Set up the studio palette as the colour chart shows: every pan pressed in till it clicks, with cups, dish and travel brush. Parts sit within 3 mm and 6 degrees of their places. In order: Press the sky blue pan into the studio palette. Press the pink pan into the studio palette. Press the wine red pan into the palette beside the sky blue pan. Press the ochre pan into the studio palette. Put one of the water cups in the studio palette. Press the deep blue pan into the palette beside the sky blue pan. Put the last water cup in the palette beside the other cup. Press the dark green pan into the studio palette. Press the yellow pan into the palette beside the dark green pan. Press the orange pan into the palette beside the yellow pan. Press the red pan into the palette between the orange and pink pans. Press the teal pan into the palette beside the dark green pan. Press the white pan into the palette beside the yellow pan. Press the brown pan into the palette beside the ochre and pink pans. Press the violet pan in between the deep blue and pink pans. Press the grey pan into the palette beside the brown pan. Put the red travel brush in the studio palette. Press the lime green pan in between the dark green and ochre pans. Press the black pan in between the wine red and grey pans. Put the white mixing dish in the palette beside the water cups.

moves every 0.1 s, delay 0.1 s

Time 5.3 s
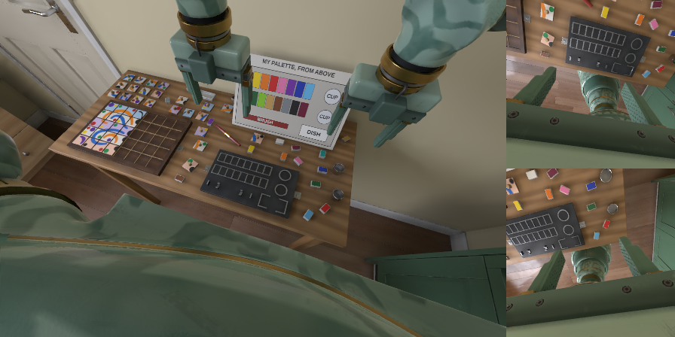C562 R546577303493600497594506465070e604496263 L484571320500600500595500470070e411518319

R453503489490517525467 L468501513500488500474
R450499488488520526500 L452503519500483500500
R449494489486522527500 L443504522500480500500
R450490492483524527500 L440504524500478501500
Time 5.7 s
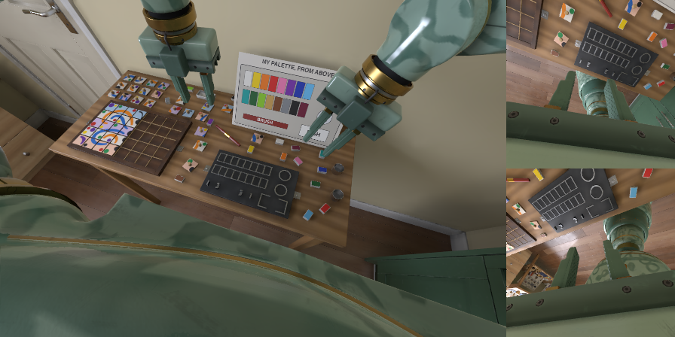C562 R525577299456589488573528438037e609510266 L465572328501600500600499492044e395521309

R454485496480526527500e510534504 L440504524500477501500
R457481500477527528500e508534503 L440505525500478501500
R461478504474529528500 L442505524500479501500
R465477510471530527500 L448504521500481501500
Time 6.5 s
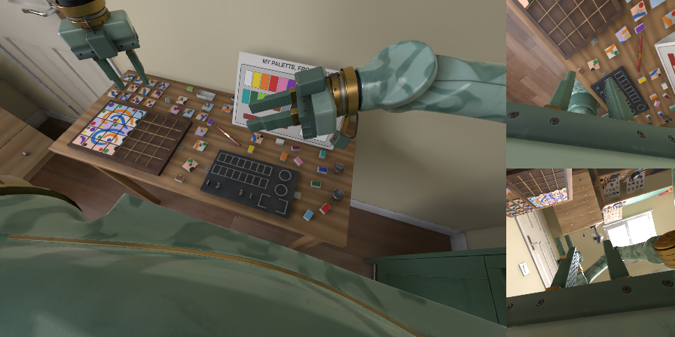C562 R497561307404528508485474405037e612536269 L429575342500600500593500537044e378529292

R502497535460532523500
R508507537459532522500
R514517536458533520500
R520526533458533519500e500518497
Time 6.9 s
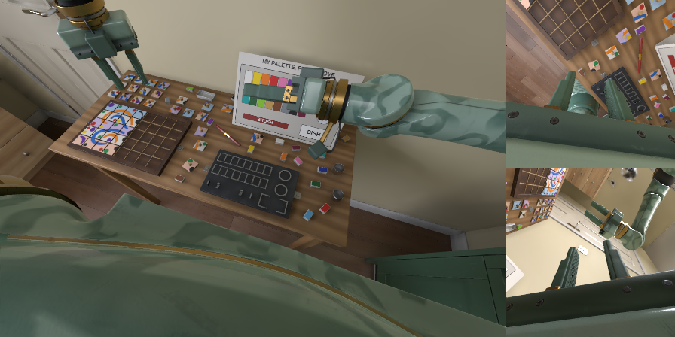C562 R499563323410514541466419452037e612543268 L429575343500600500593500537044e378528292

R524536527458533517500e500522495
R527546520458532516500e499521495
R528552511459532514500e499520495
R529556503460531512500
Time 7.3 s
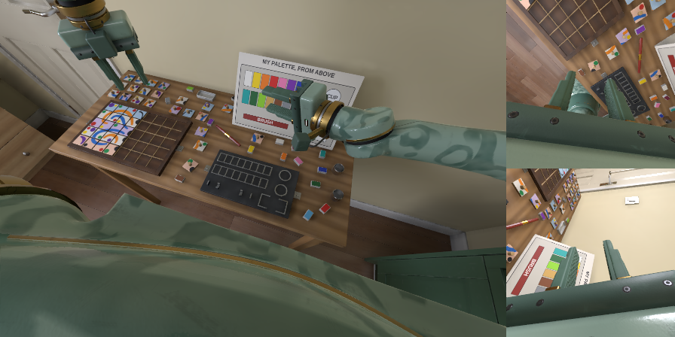C562 R510582332432530566481405524037e612552266 L429575343500600500593500537044e378529292

R529560493460531509500
R529561484461530507500
R528559475463529505500
R527556467465528503500e498511497
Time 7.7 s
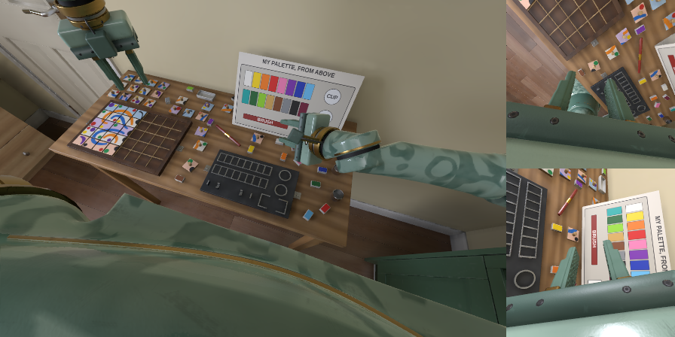C562 R522607327456563564512434574037e612560263 L429575343500600500593500537044e378528292

R524552460467526500500
R523546456468524498500
R522540453470522496500
R521534451472521494500
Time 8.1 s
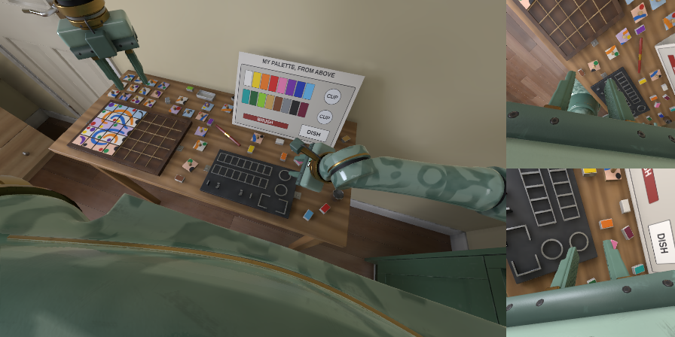C562 R532628308478589540541472587037e611563262 L429575343500600500593500537044e378528292

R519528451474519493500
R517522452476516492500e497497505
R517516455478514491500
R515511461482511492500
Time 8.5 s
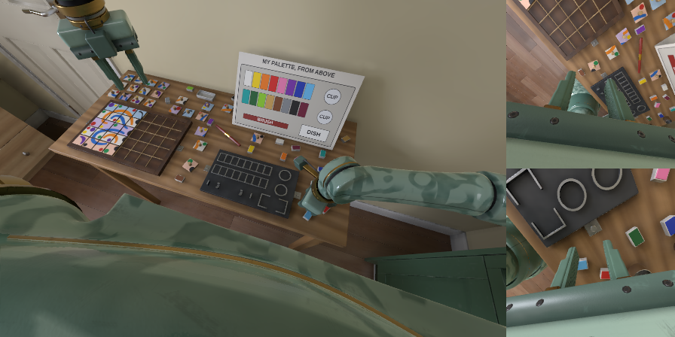C562 R541638288495599509560495580037e610563263 L429575343500600500593500537044e378528292

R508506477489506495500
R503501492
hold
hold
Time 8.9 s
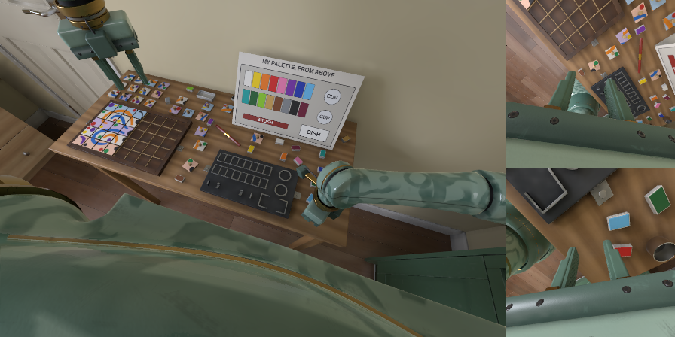C562 R543639282500600500564500577037e610562264 L429575343500600500593500537044e378528292

R501500505
R503500511
R506500522
R509500529500499500500
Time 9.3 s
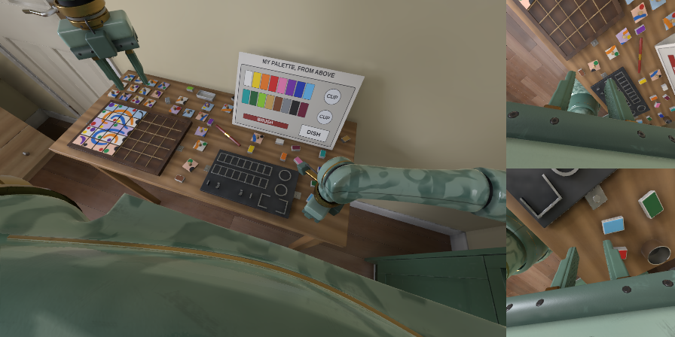C562 R544639288500600500564500577037e609562265 L429575343500600500593500537044e378528292

R508499525
R505499515
R502499507
hold
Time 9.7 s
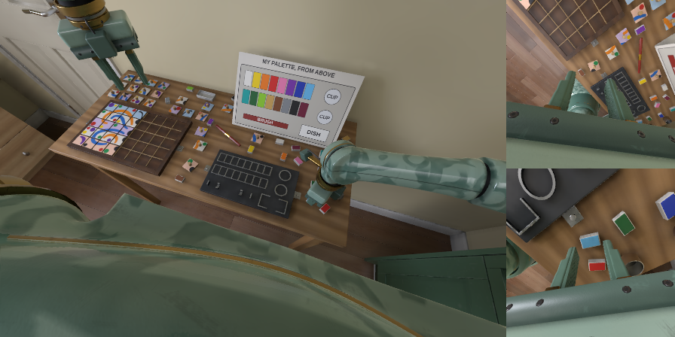C562 R547639295500600500563500578037e609561266 L429575343500600500593500537044e378528292

hold
hold
R498505500
R497509500
R498511500
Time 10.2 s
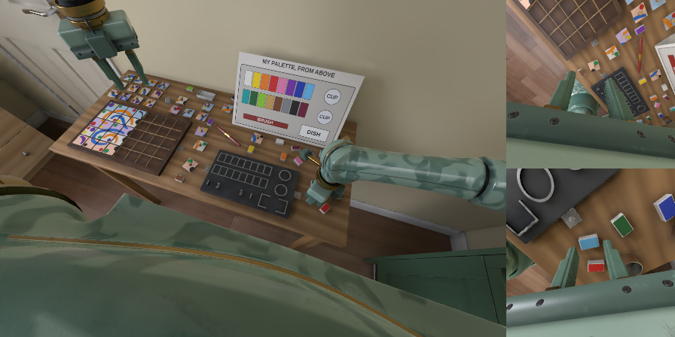C562 R546641295500600500563500577037e608562266 L429575343500600500593500537044e378528292

R499511500
R500508499
R500504499
hold
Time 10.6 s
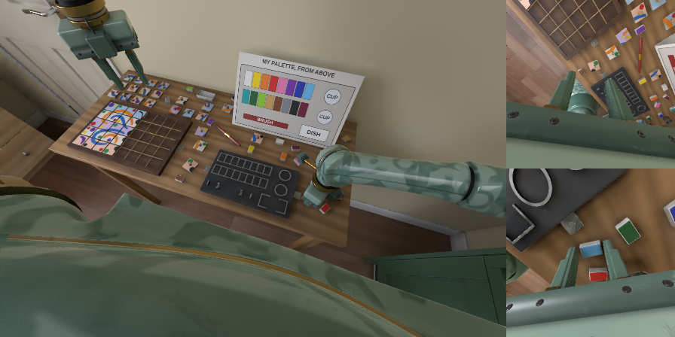C562 R546645295500600500563500578037e607564266 L429575343500600500593500537044e378528292

hold
R500499500500500500463
hold
hold
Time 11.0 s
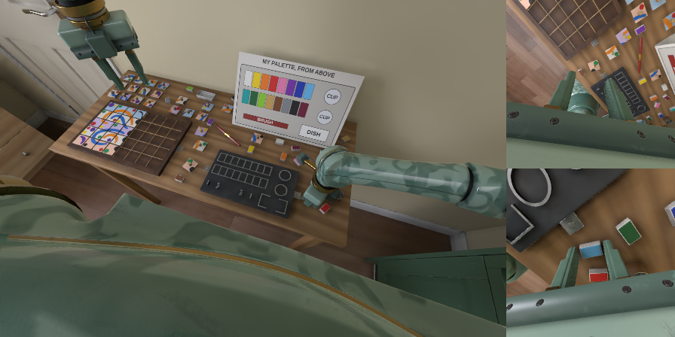C562 R546645295500600500563500577028e607564266 L429575343500600500593500537044e378528292

hold
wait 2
R500491499
R499481500
R492477506500498500500
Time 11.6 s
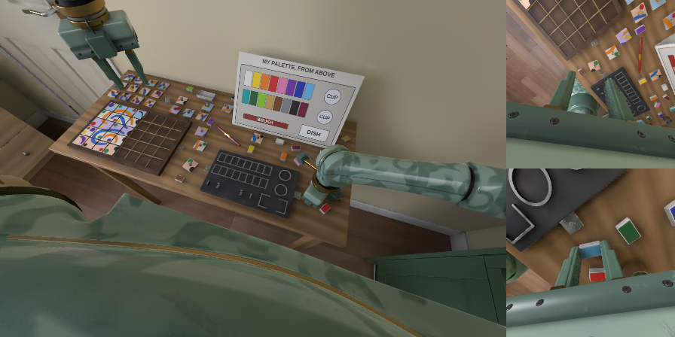C562 R546642295500600500563500578029e608562266 L429575343500600500593500537044e378528292

R484478512500495500500
R471485521500491500500 L500500500
R461494529500488500500
R455498532500486500500
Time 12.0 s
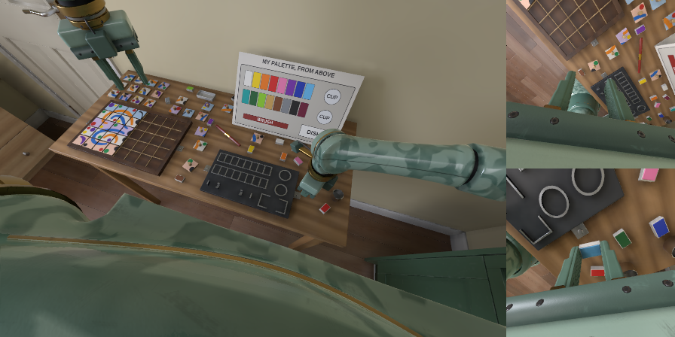C562 R539635301500600500557500582029e602559272 L429575343500600500593500537044e378528292

R455499533501486500500
R457500532501487500500
R461500528501488501500
R472502519501491501500
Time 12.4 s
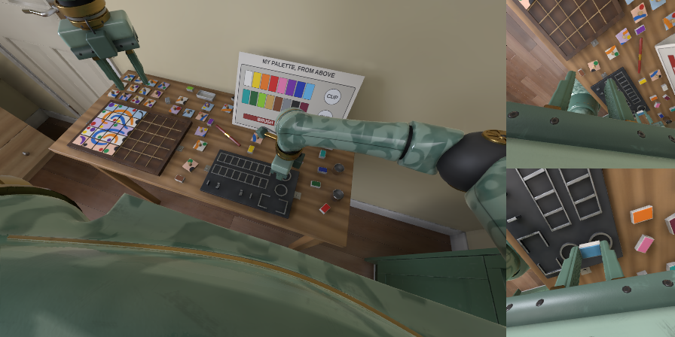C562 R520635315501600499539500592029e581561282 L429575343500600500593500537044e378528292

R485504511501495500500
R494505505501498500500
R499504502
R500502500
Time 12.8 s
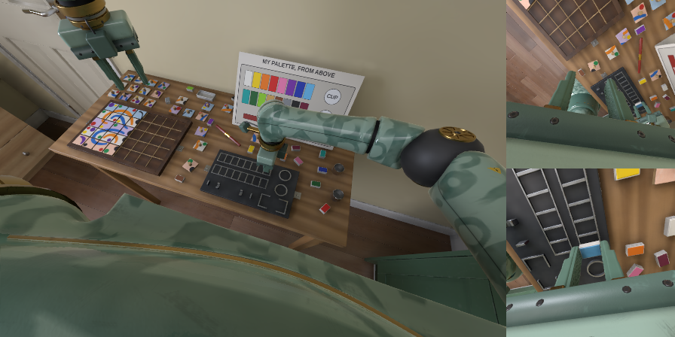C562 R511636320500600500531500595029e571562284 L429575343500600500593500537044e378528292

hold
hold
hold
R500507498
R499514498500499500500
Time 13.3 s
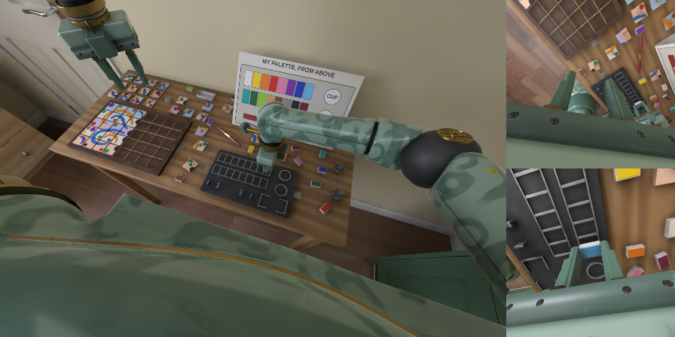C562 R511637321500600500531500595029e571563284 L429575343500600500593500537044e378528292

R499514498
R500511499
R500510500
R500509500
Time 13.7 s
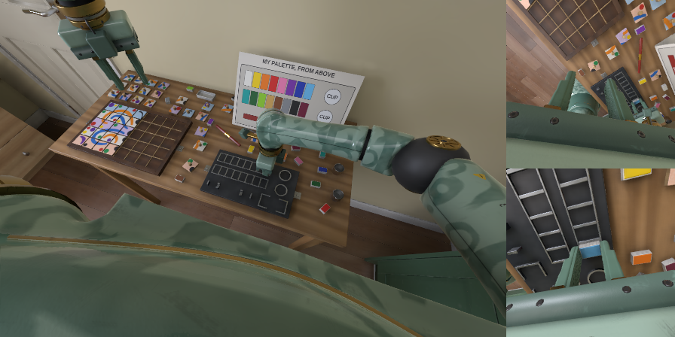C562 R511642320500600500530500595029e570566283 L429575343500600500593500537044e378528292

R500503499
R500498499
R500497499
hold
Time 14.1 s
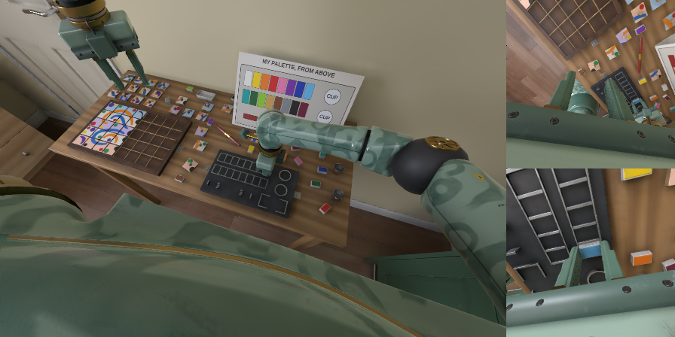C562 R511642320500600500530500595029e570566283 L429575342500600500593500537044e378528292

hold
hold
R500497499500500500510
R500497499500500500508
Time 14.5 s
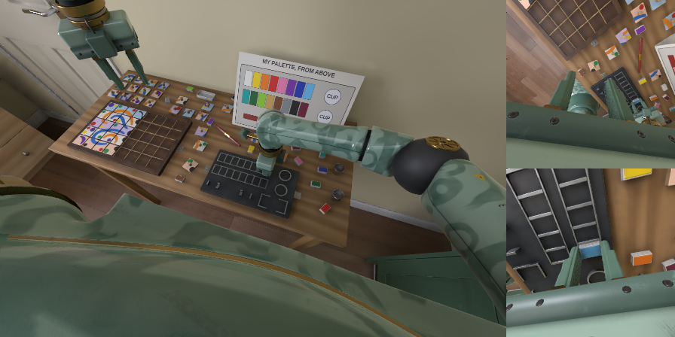C562 R511642320500600500530500595029e570566283 L429575343500600500593500537044e378528292

hold
hold
R500499500
R500496500
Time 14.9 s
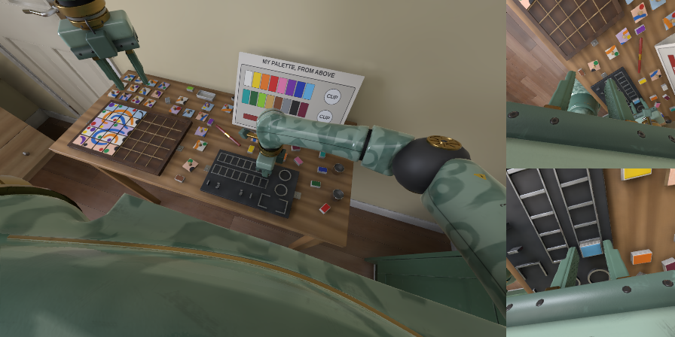C562 R511642320500600500530500595037e570566283 L429575343500600500593500537044e378528292

R501492500500499500500
R508490502500493500500
R516490505500485500500
R528493510500474500500
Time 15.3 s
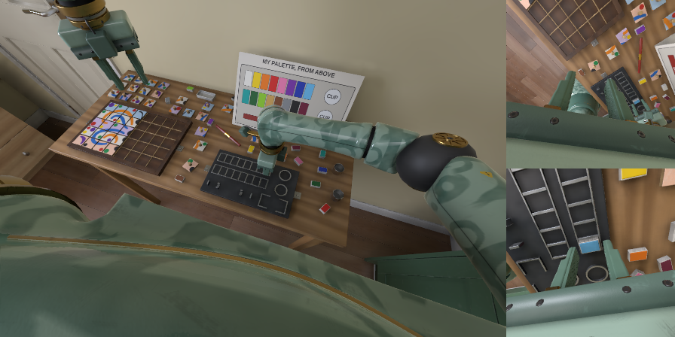C562 R512639320500600500526500597037e572564284 L429575343500600500593500537044e378528292

R538497514499465500500
R543499515499461500500
R543501514500461500500
R536502512500466500500
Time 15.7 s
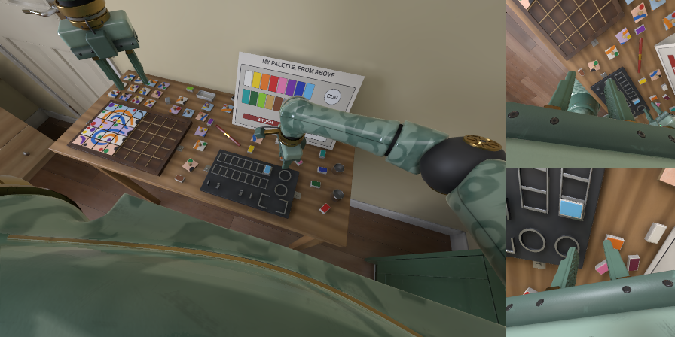C562 R529637327499600500472500596037e584564280 L429575343500600500593500537044e378528292

R527503509500474499500
R515503505500485499500
R506503502
R502502500501499500500
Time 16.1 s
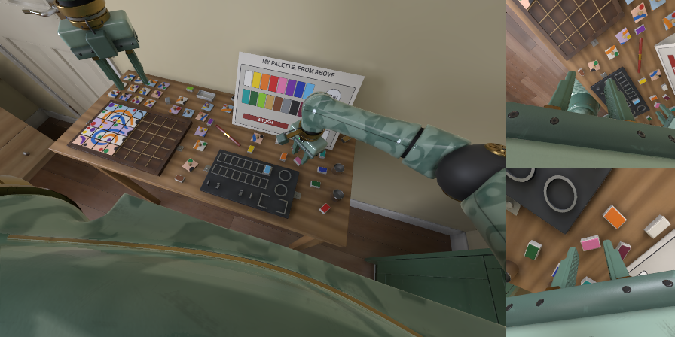C562 R539638330500600500443500582037e586565279 L429575343500600500593500537044e378528292

R500500500
hold
hold
hold
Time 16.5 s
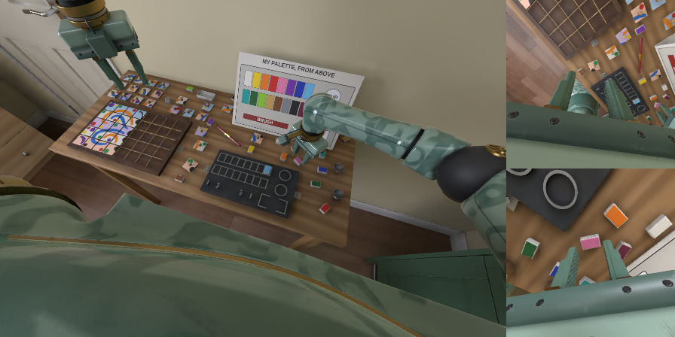C562 R539639331500600500442500582037e587565279 L429575343500600500593500537044e378528292

hold
R500505499
R500510499
R500512499
R500511500
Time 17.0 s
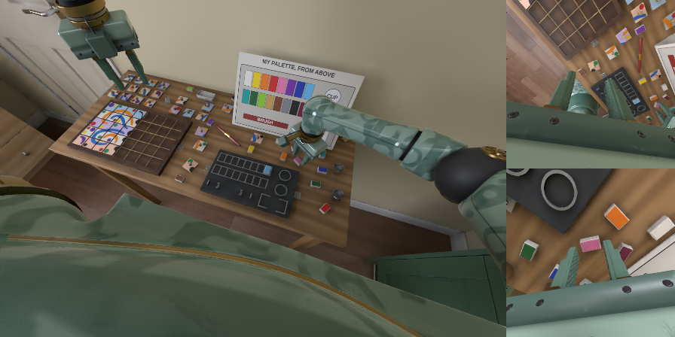C562 R539642331500600500442500582037e586567278 L429575343500600500593500537044e378528292

R500508500
R500504499500500500463
R500502499
hold
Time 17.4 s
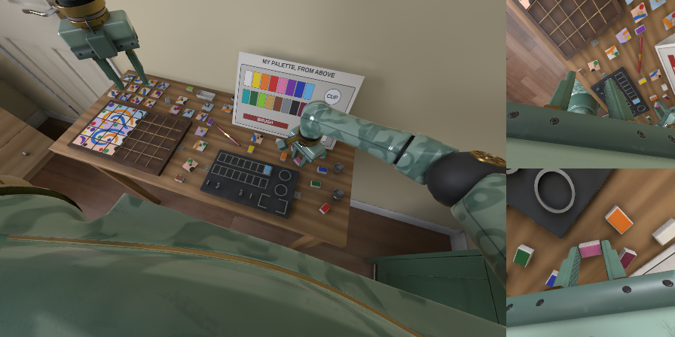C562 R539645331500600500442500582029e585568278 L429575343500600500593500537044e378528292

hold
R500499500
R500491500
R498482499500501500500
R490479498500506500500
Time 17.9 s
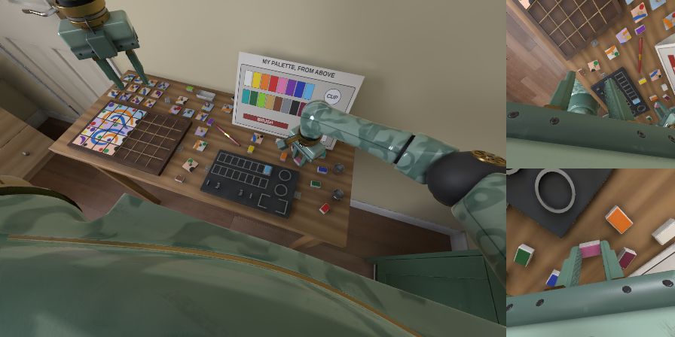C562 R539642331500600500443500582029e586566278 L429575343500600500593500537044e378528292

R479481498500513500500
R462487496500522500500
R448494494500529500500
R441498494500533500500e457496513
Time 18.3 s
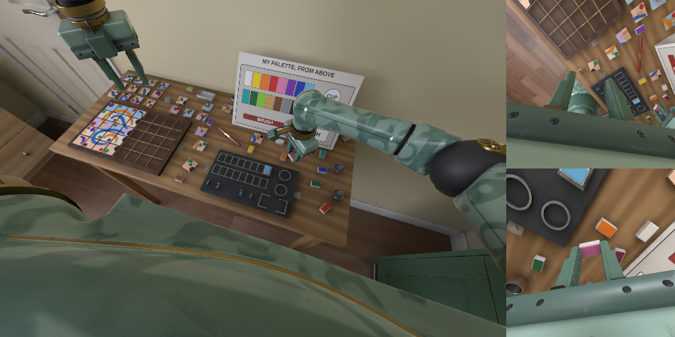C562 R527635329500600500465500594029e577564282 L429575343500600500593500537044e378528292

R440499494500535501500e453496511
R443500494501534501500
R448501494501530500500
R464502495500521500500
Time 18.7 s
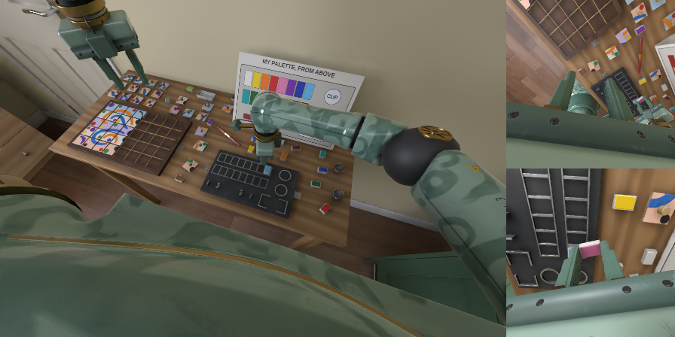C562 R502636326500600500514500599029e556563285 L429575343500600500593500537044e378528292

R480503497500512501500
R492504499
R499504500
R500502500501500500500
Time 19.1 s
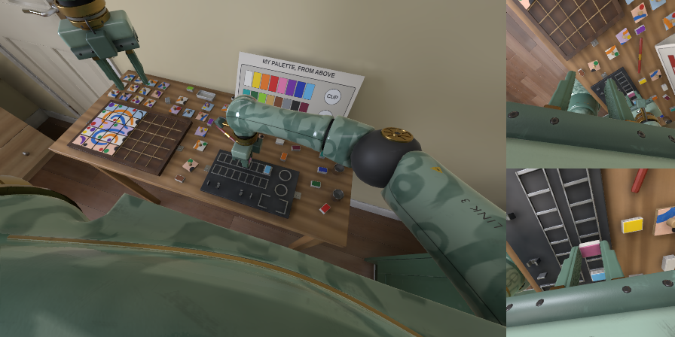C562 R494637325500600500530500595029e551563285 L429575343500600500593500537044e378528292

hold
hold
hold
hold
R500505499
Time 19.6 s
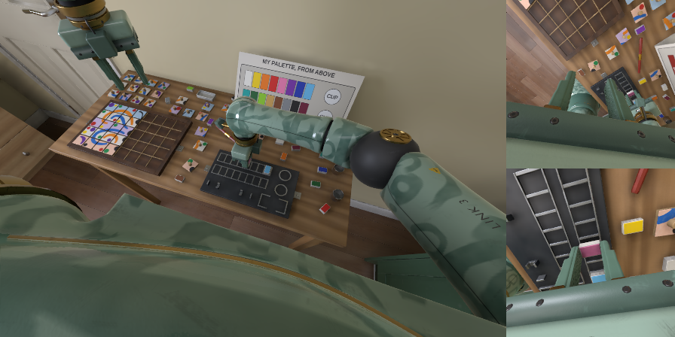C562 R494638325500600500530500595029e551564285 L429575343500600500593500537044e378528292

R500510499
R500511500
R501511500
R501510500
